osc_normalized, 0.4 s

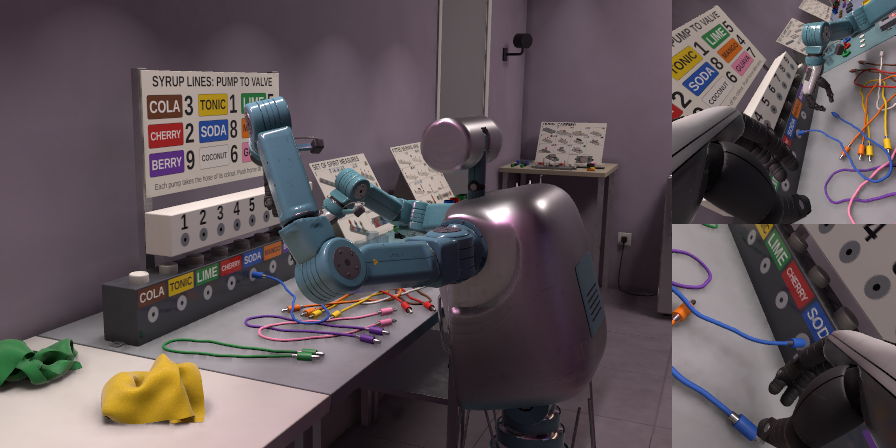R 563 -20 77, 2 0 -100, 79 61 1, 24, tips 15 27 125, 24 67 126, 6 66 126. L 426 371 289, 9 -17 -98, -57 80 -19, 25, tips 15 -27 125, 24 -67 125, 6 -67 126. Base. Camera -337 1628 520, 44 -88 -18, -89 -45 0

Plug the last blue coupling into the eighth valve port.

[0.003, -0.004, -0.053, 0.000, 0.000, 0.007, 0.50, 0.000, 0.000, 0.000, 0.000, 0.000, 0.000, 0.000, 0.000, 0.000, 0.000, 0.000, 0.000, 0.000, 0.000, 0.000, 0.49, 0.000, 0.000, 0.000, 0.000, 0.000, 0.000, 0.000, 0.000, 0.000, 0.000, 0.000, 0.000]
